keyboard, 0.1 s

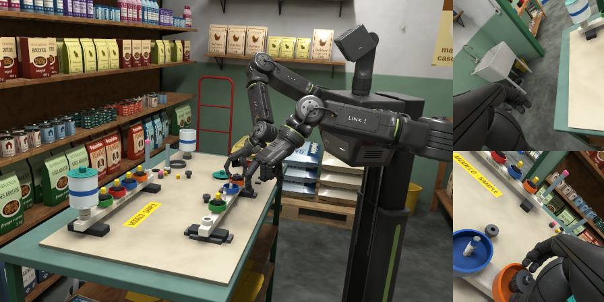R 60 494 1398, 1 100 0, -95 1 33, 37, tips 13 14 104, 20 64 105, 5 64 105, -8 34 51, -18 33 46. L 108 334 882, 0 100 0, 91 0 42, 69, tips 13 2 105, 20 -80 105, 5 -80 105, -8 -33 55, -18 -33 50. Base. Camera 598, 1 28 96, 100 -5 0

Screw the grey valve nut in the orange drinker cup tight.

R> r1 s1 q12 x1 L> x1
